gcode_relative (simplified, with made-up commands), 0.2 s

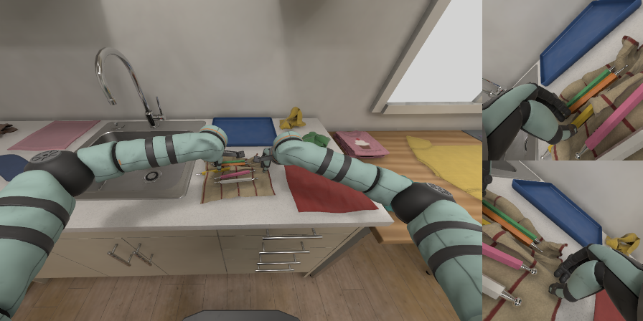R 584 -88 924, 1 16 -99, 100 0 1, 10, tips 13 28 105, 18 51 105, 4 50 105. L 573 82 944, 0 -2 -100, -98 -21 0, 15, tips 13 -25 104, 18 -53 105, 3 -53 105. Base. Head 0 35. Camera 155 -1 1362, 73 0 -68, 0 -100 0

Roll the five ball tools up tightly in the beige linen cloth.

T1 G91 G1 X0.0 Y0.0 Z0.0 A0.0 B0.0 C0.0 S10.9
T2 G91 G1 X0.3 Y-1.5 Z-7.0 A0.0 B0.0 C0.0 S15.5
